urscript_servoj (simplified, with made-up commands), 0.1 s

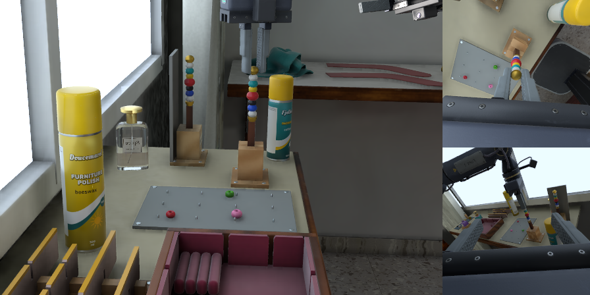R joints 76 -3 -6 140 64 93 38, 278 -302 310, 84 54 -7, 50 -82 -28, 110. L joints -23 72 43 47 126 -90 -13, 531 -141 206, 0 1 -100, -93 -36 -1, 16. Torso joints 499. Camera 561 888 374, 2 -96 -29, -100 -3 2
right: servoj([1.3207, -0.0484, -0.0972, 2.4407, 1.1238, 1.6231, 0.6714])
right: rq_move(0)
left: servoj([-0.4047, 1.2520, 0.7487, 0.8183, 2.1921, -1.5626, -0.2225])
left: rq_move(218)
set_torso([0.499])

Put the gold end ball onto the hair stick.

left: servoj([-0.3855, 1.2673, 0.8072, 0.8212, 2.1426, -1.5763, -0.6744])
left: rq_move(255)
